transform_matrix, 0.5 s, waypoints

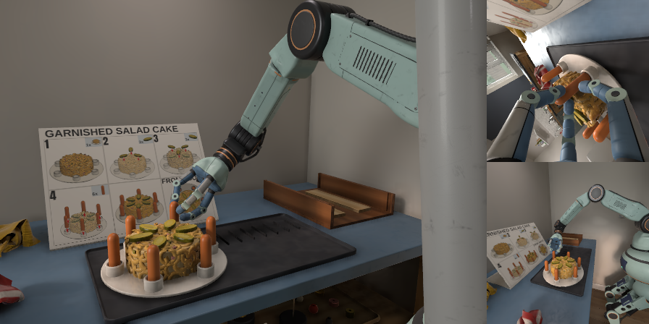R 539 209 93, -14 79 -60, -73 -49 -47, 24, tips 0 -13 147, 24 14 147, -15 11 147. Base. Camera -219 473 352, 85 -49 -19, -49 -87 1
matrix: 0.664 -0.734 -0.140 0.539 -0.373 -0.488 0.789 0.209 -0.648 -0.472 -0.598 0.093; gripper: 0.024; thumb: 0.000 -0.013 0.147; index: 0.024 0.014 0.147; middle: -0.015 0.011 0.147
base: 0.000 0.000 0.000

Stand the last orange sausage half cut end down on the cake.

matrix: 0.659 -0.737 -0.148 0.539 -0.371 -0.490 0.788 0.209 -0.654 -0.465 -0.597 0.076; gripper: 0.009; thumb: 0.000 -0.008 0.145; middle: -0.009 0.004 0.143
